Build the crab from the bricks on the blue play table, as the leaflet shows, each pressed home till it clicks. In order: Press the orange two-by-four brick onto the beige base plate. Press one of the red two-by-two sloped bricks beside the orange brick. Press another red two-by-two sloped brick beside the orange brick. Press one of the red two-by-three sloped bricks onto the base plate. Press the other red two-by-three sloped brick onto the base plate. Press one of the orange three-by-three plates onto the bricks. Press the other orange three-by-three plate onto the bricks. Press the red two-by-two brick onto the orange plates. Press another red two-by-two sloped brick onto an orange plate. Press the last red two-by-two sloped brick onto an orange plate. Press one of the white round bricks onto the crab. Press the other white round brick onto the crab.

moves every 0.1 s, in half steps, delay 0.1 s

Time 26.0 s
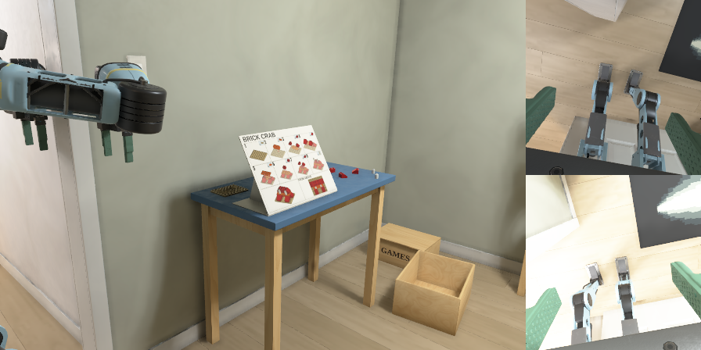C515 R401560519500600499574500432110e440517454 L336555536501600500574500433110e291524594

hold
E490497
E465490
E433482
E409476
E403474
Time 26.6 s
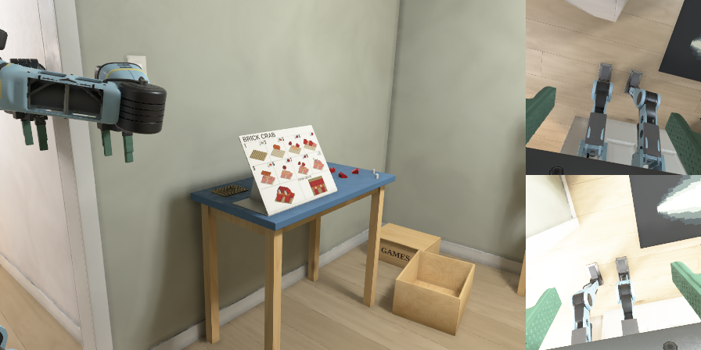C515 R401560519500600499574500432110e440517454 L336555536501600500574500433110e291524594

E420479
hold
hold
hold
hold
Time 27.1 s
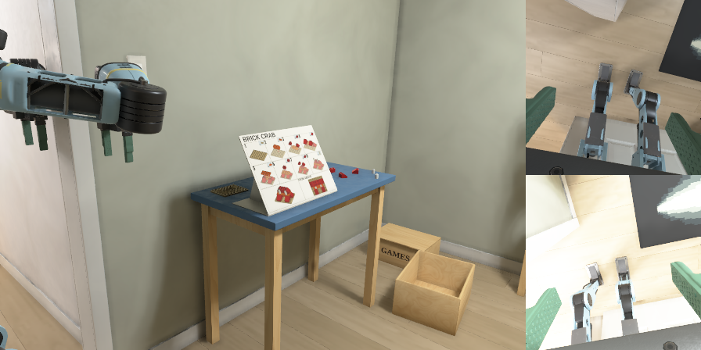C515 R401560519500600499574500432110e440517454 L336555536501600500574500433110e291524594

hold
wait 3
B500498501
B500494503
B500491505
B500488506
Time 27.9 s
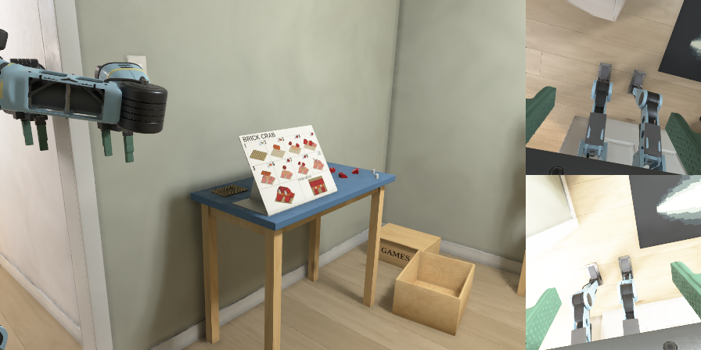C515 R402560518500600499574500433110e441517454 L336555535501600500574500433110e291524593

B500484508
B500481510
B500479511
B500476512
B501473514
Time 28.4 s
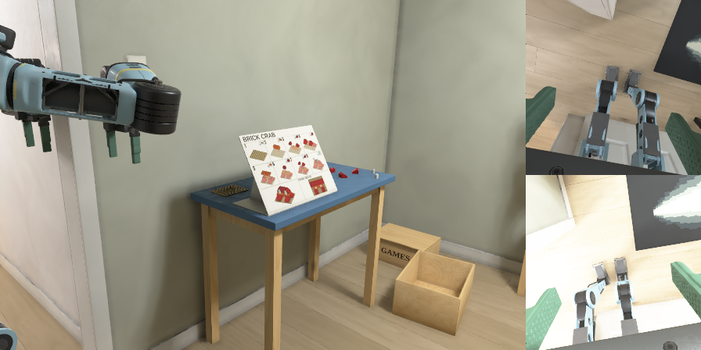C515 R407560515500600499576500435110e448517452 L341555529501600500577500436110e294524586

B501471515
B501468516
B500466517
B500465518
B501464519
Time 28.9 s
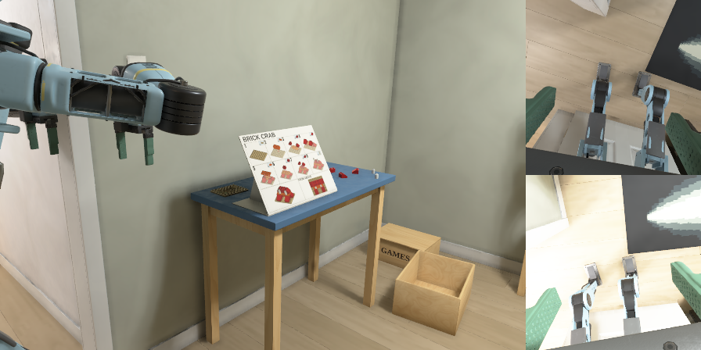C515 R417560510500600499580500440110e461517450 L350555520501600500581500441110e300524575

B501463520
B501462520
B500461520
B500461520
B501462520
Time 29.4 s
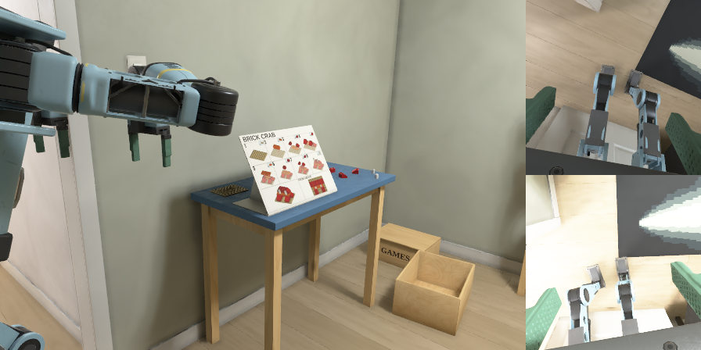C515 R429560504500600499584500446110e478517448 L362555509501600500585500447110e307524560

B501462519
B501463519
B501464519
B500465518
B500467517
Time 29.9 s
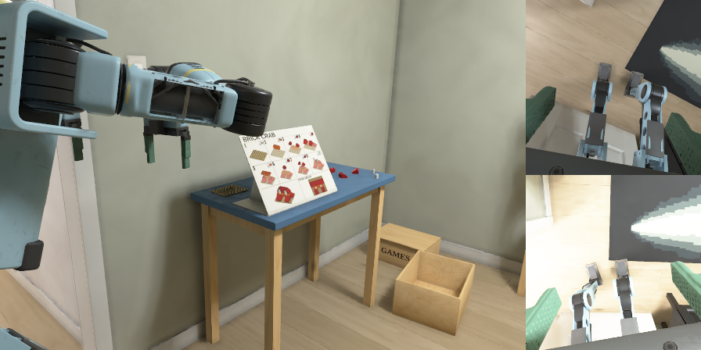C515 R442560500500600499588500453110e495517447 L374555500500600500589500453110e316524547

B501469516
B501471515
B500474514
B500476512
B500479510
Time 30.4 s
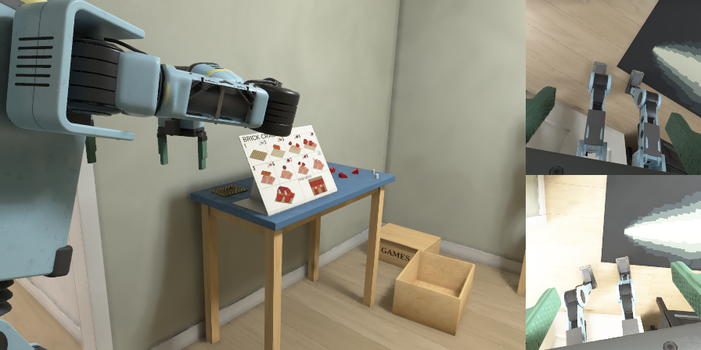C515 R452560497500600499591500458110e508517447 L384555493500600500591500459110e323524536

B500482509
B500485508
B500488506
B500492505
B500495503
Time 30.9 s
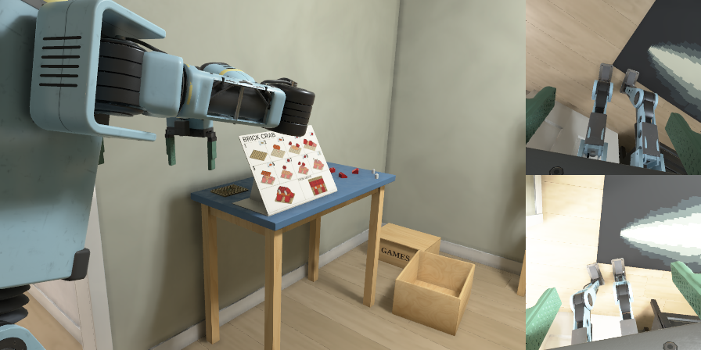C515 R457560496500600499592500461110e516517448 L390555490500600500592500461110e328524530

hold
hold
B500498502
B500496503
B500495504
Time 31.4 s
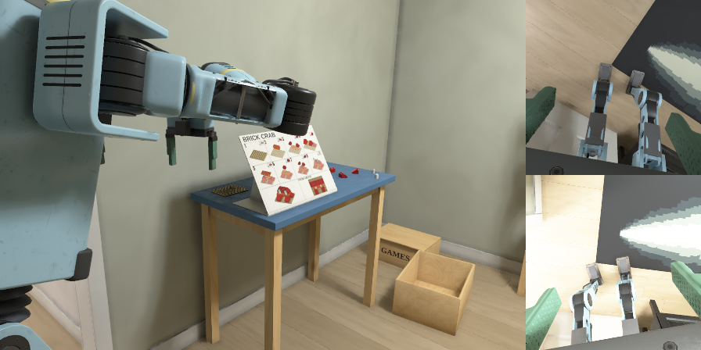C515 R458560496500600499592500462110e517517448 L390555489501600500593500462110e329524529

B500494505
B499493507
B499492508
B499490509
B499488510
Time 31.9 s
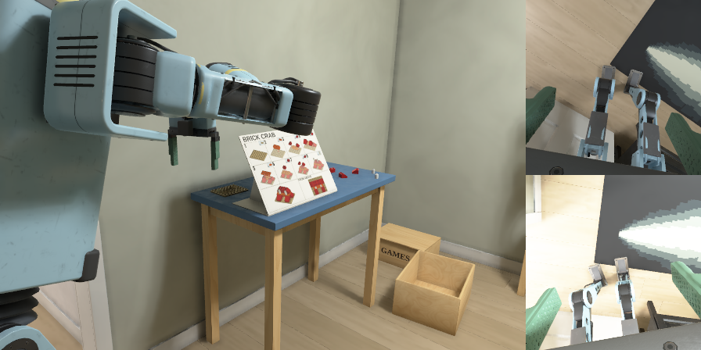C515 R459560496500600499593500464110e519517449 L392555488501600500593500464110e329524526

B499488511
B500487512
B500485514
B499484515
B499483516
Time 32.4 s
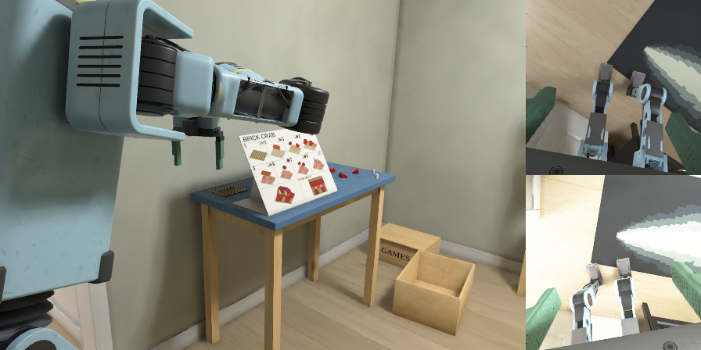C515 R462560496500600499595500468110e524517452 L395555485501600500595500469110e331524520

B499482517
B498480518
B498479518
B499478520
B499477521
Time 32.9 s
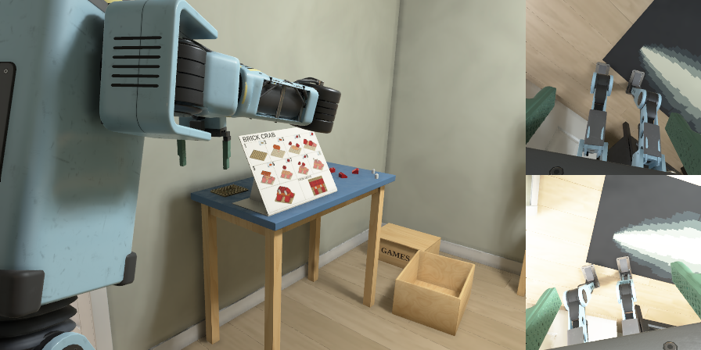C515 R466560496500600499597500475110e530517457 L400555480500600500597500475110e333524512

B499476522
B499475523
B499474524
B498473524
B498472525
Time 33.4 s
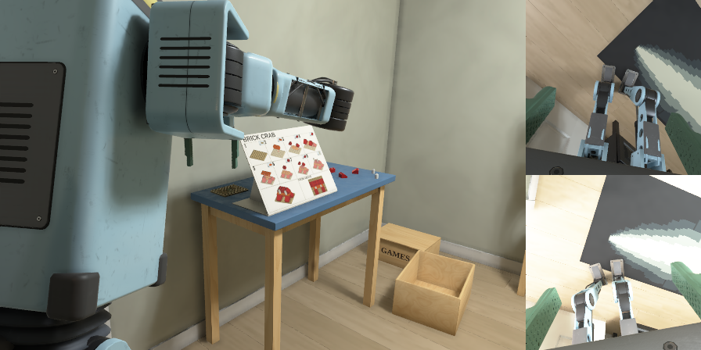C515 R471560497500600499599500483110e539517463 L407555475500600500599500484110e337524501

B499471527
B499470528
B498469528
B498468528
B499468529
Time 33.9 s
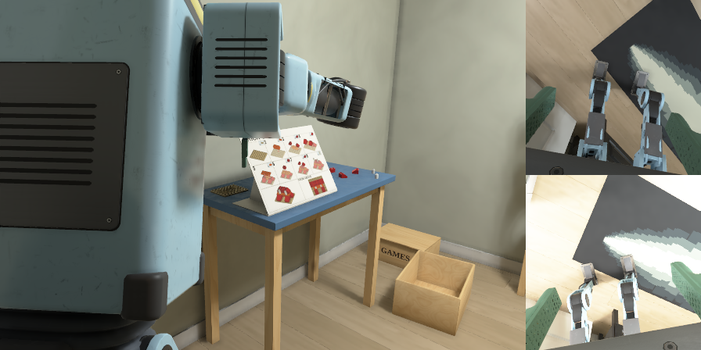C515 R477560499500600499600500494110e548517472 L416555470500600500600500494110e344524489

B499467531
B498466531
B498465532
B498465532
B499464533
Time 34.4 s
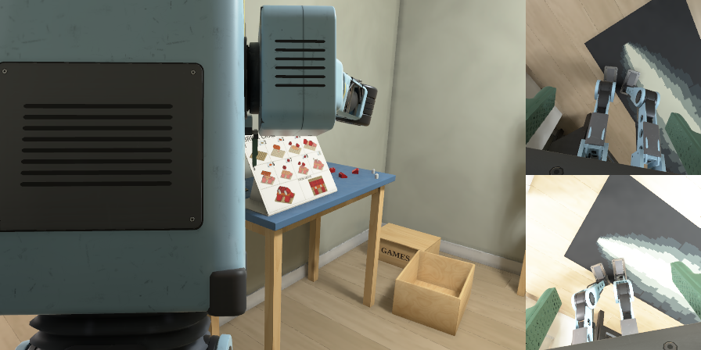C515 R484560501500600499600500506110e557517483 L426555466500600500600500506110e352524476

B499463534
B498463534
B498462534
B498461535
B499461536
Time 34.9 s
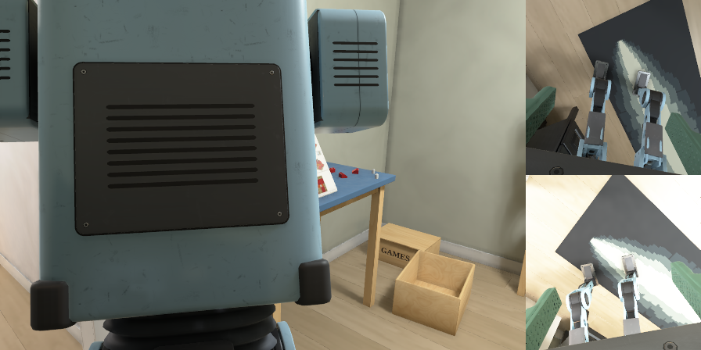C515 R490560504501600499598500519110e565517496 L438555462500600501598500519110e363524463

B499461536
B498461536
B498460536
B498460536
B498460536
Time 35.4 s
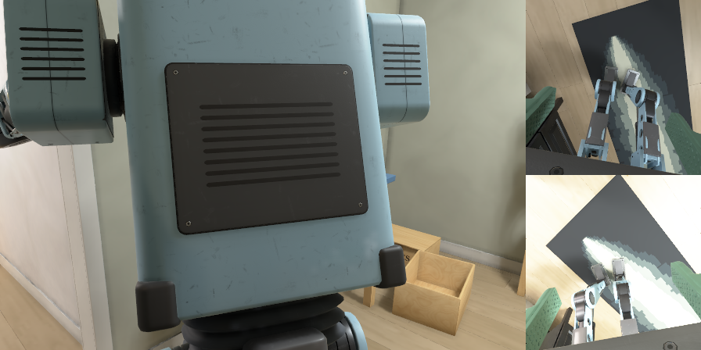C515 R497560509501600499595500532110e572517511 L451555460500600501594500533110e377524450

B499460537
B499459537
B498459538
B498459537
B498459537
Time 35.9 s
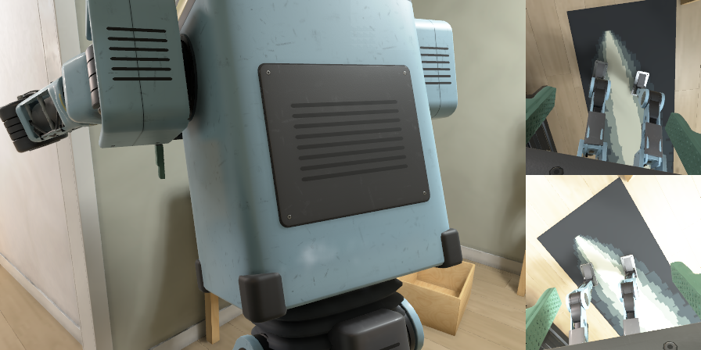C515 R503560515501600499589500545110e577517528 L464555460500600501589500546110e392524439

B498459537
B499459538
B499459538
B498460537
B498460537
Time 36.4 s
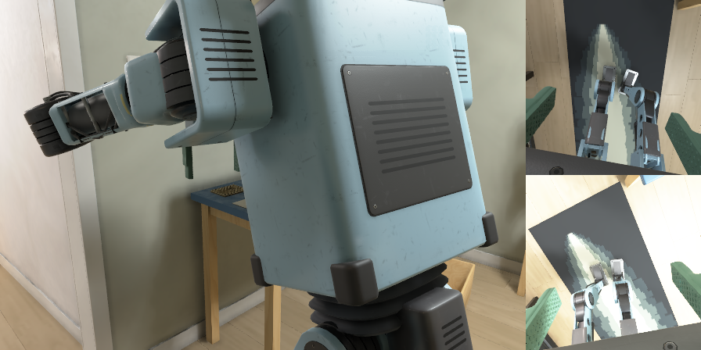C515 R508560522501600500582500558110e580517545 L478555461500600501581500558110e410524431

B498460536
B498460536
B499460536
B499460536
B498461536
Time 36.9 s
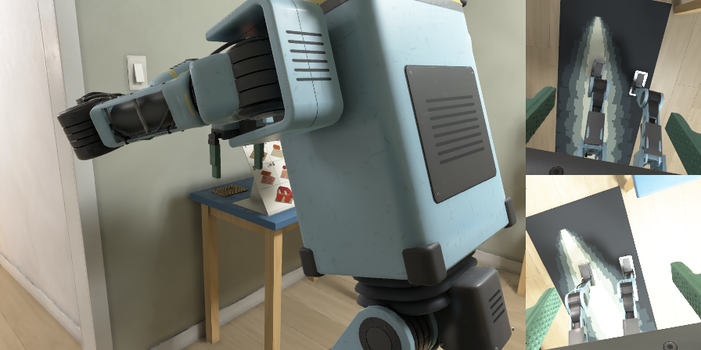C515 R512560529501600500573500568110e580517562 L491555465500600501572500569110e428524425

B498461536
B498462534
B499462534
B499463534
B498463534
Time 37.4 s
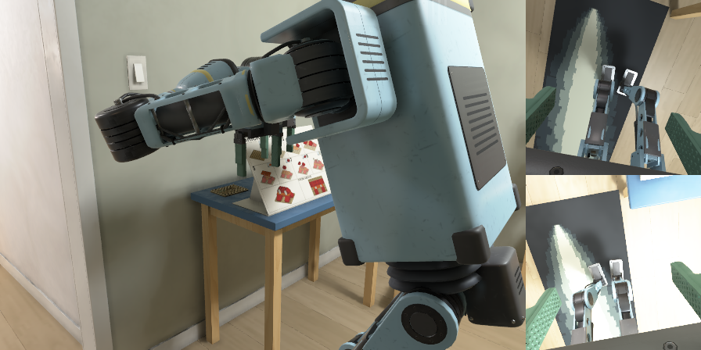C515 R515560536501600500563500578110e578517578 L502555470500600501562500578110e445524422

B498464533
B498465532
B499466531
B499466531
B499466531
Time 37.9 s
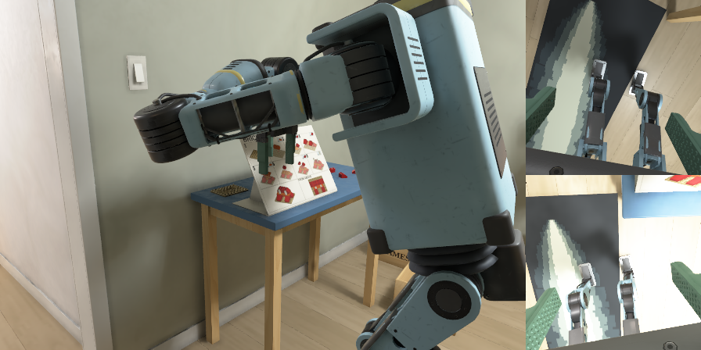C515 R517560543501600500553500585110e574517593 L513555476500600501552500585110e462524421

B498467530
B498468529
B498470528
B499470527
B499471526
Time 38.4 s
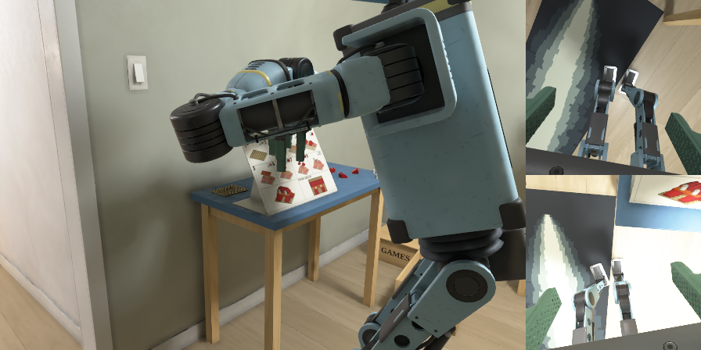C515 R518560550501600500543500590110e569517606 L521555482500600501542500591110e477524422

B499472525
B498474524
B498474524
B499475524
B499476522
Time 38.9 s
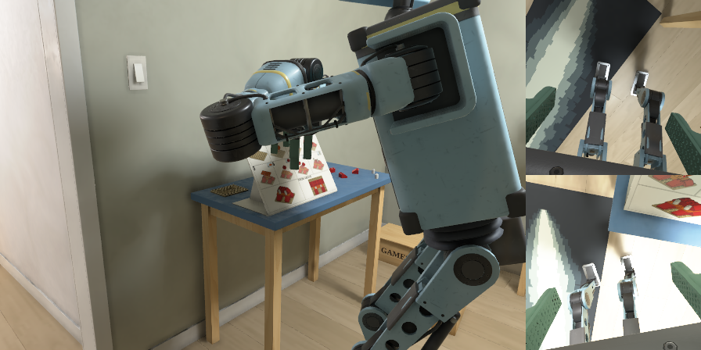C515 R518560555501600500534500594110e563517616 L528555488500600501533500594110e490524425

B499477521
B499478520
B499479519
B498481517
B498482517
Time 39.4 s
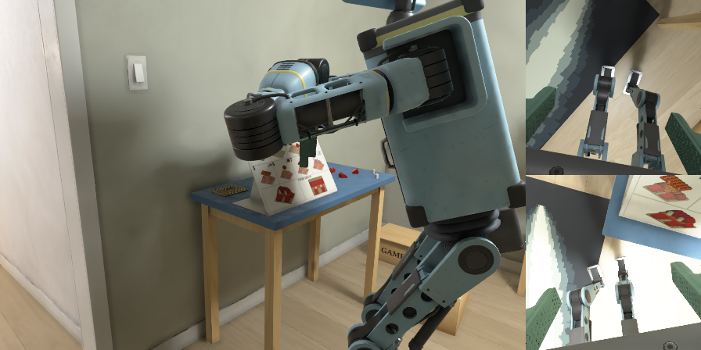C515 R517560560501600500527500596110e558517624 L532555494500600500526500597110e500524428

B499483516
B499484514
B499485513
B499486513
B500488512
